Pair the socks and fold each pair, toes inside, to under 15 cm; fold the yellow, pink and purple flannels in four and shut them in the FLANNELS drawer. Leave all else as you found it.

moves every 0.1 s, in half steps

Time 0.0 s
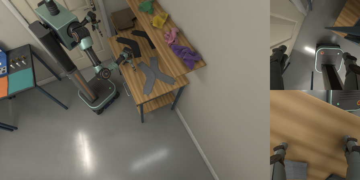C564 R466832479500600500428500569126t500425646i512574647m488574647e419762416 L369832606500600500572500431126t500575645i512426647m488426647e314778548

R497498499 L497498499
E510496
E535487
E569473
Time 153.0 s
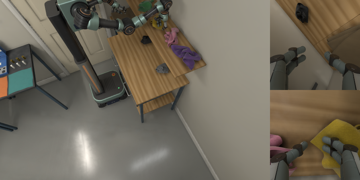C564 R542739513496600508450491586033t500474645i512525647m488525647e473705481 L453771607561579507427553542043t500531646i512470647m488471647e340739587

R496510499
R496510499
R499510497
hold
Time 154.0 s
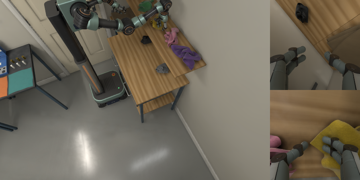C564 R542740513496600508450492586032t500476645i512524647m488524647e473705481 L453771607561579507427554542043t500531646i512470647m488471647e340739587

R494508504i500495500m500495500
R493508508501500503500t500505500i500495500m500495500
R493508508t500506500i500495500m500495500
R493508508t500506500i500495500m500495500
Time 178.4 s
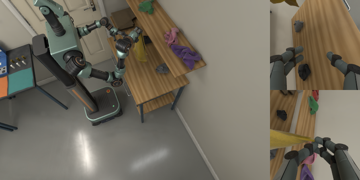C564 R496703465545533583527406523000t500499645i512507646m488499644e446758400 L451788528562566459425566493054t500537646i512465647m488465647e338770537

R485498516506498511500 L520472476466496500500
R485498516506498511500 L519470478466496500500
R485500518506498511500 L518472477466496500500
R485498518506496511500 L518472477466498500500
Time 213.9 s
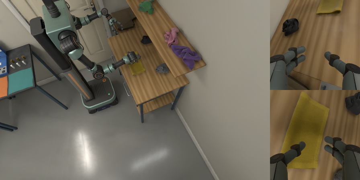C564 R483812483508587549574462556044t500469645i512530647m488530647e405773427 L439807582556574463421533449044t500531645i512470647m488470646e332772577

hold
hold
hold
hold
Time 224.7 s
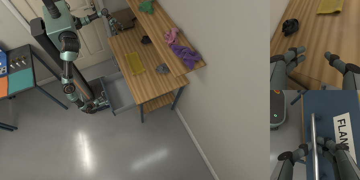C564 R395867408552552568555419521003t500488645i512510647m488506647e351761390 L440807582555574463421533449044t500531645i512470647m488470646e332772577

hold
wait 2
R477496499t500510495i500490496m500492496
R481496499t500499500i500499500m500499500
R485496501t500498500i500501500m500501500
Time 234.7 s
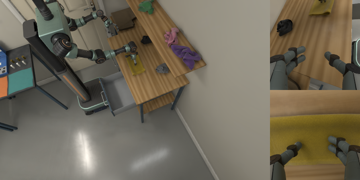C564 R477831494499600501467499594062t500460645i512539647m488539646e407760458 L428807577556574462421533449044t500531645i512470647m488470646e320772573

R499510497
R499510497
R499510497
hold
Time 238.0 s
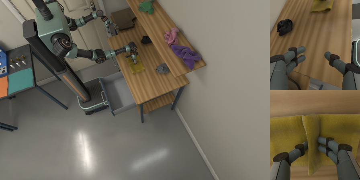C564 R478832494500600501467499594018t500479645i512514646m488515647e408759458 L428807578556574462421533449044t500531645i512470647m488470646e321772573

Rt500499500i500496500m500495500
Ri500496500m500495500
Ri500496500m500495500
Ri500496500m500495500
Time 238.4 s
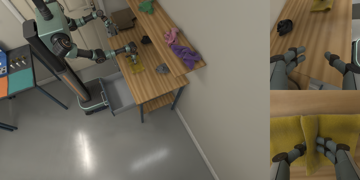C564 R478832494500600502467499594015t500478645i512509646m488510646e408759458 L427807578556574462421533449044t500531645i512470647m488470646e321772573

Rt500499500m500495500
Ri500497500m500495500
Ri500497500m500495500
Ri500497501m500495500
Rt500499501i500497501m500501500
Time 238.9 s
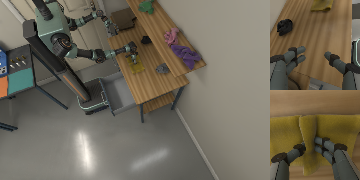C564 R478832495500600502467498594012t500476645i512506646m488505647e408759458 L427807578556574462421533449044t500531645i512470647m488470646e321772573

Ri500496501m500501500
Ri500495500
Rt500505499i500496499m500496499
Rt500514496i500491495m500489496
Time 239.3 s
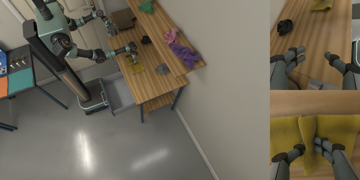C564 R478832495500600501467499594011t500476646i512503647m488505646e408759458 L427807578556574462421533449044t500531645i512470647m488470646e321772573

Rt500522491i500485491m500483492
Rt500523490i500484491m500483491
hold
Rt500520492m500484492
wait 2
R497498492
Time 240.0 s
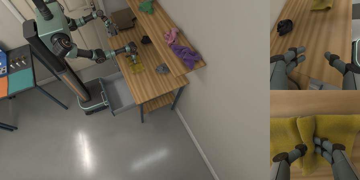C564 R478832495500600501467499594005t500480644i512502645m488503646e408759458 L428807578556574462421533449044t500531645i512470647m488470646e321772573

R497490492
R498484495
R497478497
R496476499
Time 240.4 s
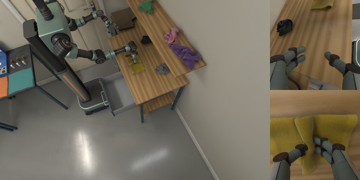C564 R477829494499600501467499594005t500480644i512502645m488503646e407760458 L428807577555574462421533449044t500531645i512470647m488470646e321772573

R496476499
R499476497
R499474497
R500466496504500500500
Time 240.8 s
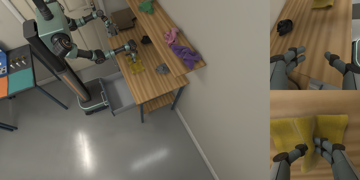C564 R477824494499600502467498594005t500480644i512502645m488503646e406761458 L428807578555574462421533449044t500531645i512470647m488470646e320772573

R498458495506500500500
R497454492506500500500
R497454492506500500500
R496454494506500500500
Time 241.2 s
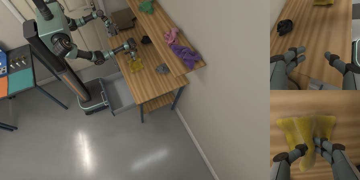C564 R477815493500600507467494594005t500480644i512502645m488503646e405762456 L428807578556574462421533449044t500531645i512470647m488470646e320772573

R496454494506500500500
R496454494506500500500
R497454492506500500500
R497454492506500500500
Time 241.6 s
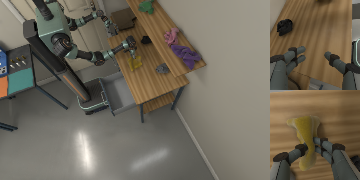C564 R476805492500599511467489594005t500480644i512502645m488503646e405763455 L428807578555574462421533449044t500531645i512470647m488470646e320772573

R496458494506500500500
R498472495504500500500
Rm500483491
hold
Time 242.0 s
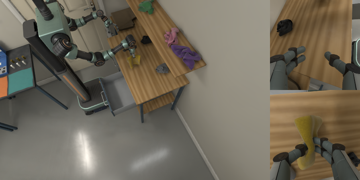C564 R476801491500599514467487594005t500481644i512502645m488503646e405763454 L428807577555574462421533449044t500531645i512470647m488470646e320772573

hold
hold
hold
hold
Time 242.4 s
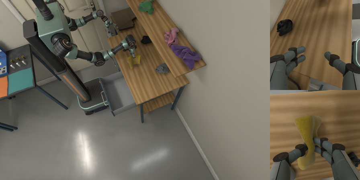C564 R476801491500599513467487594005t500481644i512502645m488503646e405763454 L428807578555574462421533449044t500531645i512470647m488470646e320772573

hold
hold
hold
hold
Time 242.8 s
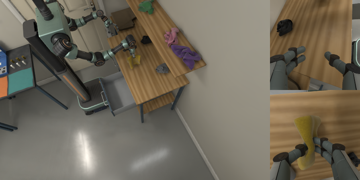C564 R476801491500599513467487594005t500481644i512502645m488503646e405763454 L428807578555574462421533449044t500531645i512470647m488470646e320772573

hold
hold
hold
hold
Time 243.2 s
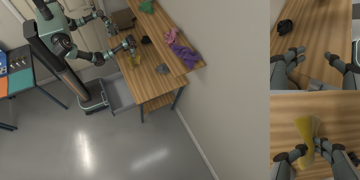C564 R476801491500599513467487594005t500481644i512502645m488503646e405763454 L428807578555574462421533449044t500531645i512470647m488470646e320772573

hold
hold
hold
hold
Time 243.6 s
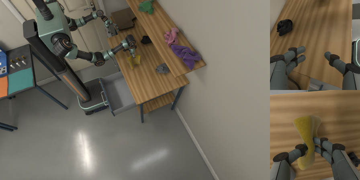C564 R476801491500599513467487594005t500481644i512502645m488503646e405763454 L428807578555574462421533449044t500531645i512470647m488470646e320772573

R481496476506500500500
R465496452513498501500
R458496441515498501500
R456494440514498503500
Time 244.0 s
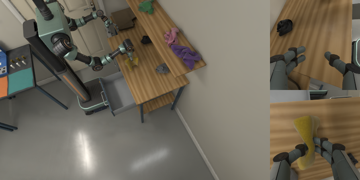C564 R470800483499598521466480592005t500481644i512502645m488503646e400768445 L428807577556574462421533449044t500531645i512470647m488470646e320772573

R458494441514498503500
R459496444514498503500
R461496444514498503500
R459496444513498501500
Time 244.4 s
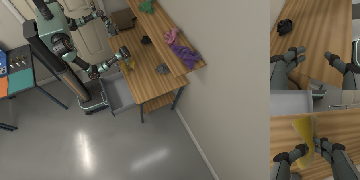C564 R461799471497595531466470589004t500481644i512502646m488503646e395772427 L428807578555574462421533449044t500531645i512470647m488470646e321772573

R459496444513498501500
R459498446514498503500
R456502453511498504500
R450506462507498505500
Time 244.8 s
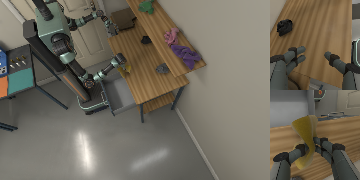C564 R452800461495592538465463586004t500481644i512502646m488503646e389771405 L428807577555574462421533449044t500531645i512470647m488470646e321772573

R448508469502498505500
R448508469502498505500
R448508469504500506500
R446510467504500506500
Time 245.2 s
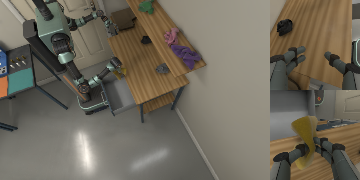C564 R441802454492591540466460585004t500481644i512502646m488503646e382766391 L428807577555574462421533449044t500531645i512470647m488470646e321772573

R448510467
R448508467503498503500
R448508467504498506500
R451512471
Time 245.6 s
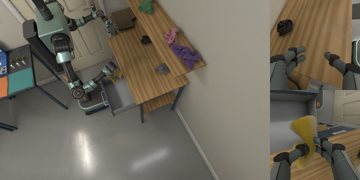C564 R431804447488590541466457584004t500481644i512502646m488503646e376756374 L428807577555574462421533449044t500531645i512470647m488470646e321772573

R465530485499500502500
R480550497495500502500
R488562504491500501500
R490562505490498498500
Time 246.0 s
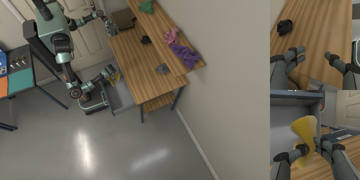C564 R427815446488592538467461586004t500481644i512502646m488503646e369759377 L428807577555574463421533449044t500531645i512470647m488470646e321772573

R490562505490498498500
R489564502490500498500
R489562502490500498500
R489560502490500498500
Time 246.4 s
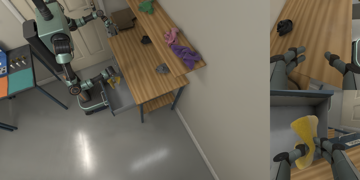C564 R424829447488594531466467588004t500481644i512502645m488503646e362768389 L428807577555574463421533449044t500531645i512470647m488470646e321772573

R492554503
R497546503i500485492
R499542502
R497540501
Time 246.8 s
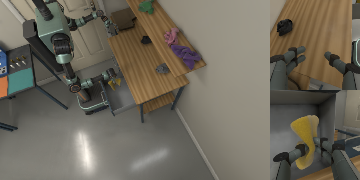C564 R424839448489595529466468588004t500481644i512501645m488503646e359772397 L428807577555574462421533449044t500531645i512470647m488470646e321772573

R497540501
R497538501
R497524501
hold
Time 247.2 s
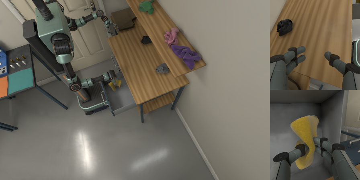C564 R424846448489595529466469589004t500481644i512501645m488503646e358773401 L428807577555574462421533449044t500531645i512470647m488470646e321772573

hold
hold
hold
hold
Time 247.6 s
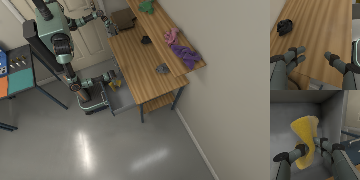C564 R424846448489595529466469589004t500481644i512501645m488503646e358773401 L428807577555574462421533449044t500531645i512470647m488470646e321772573

hold
hold
hold
hold
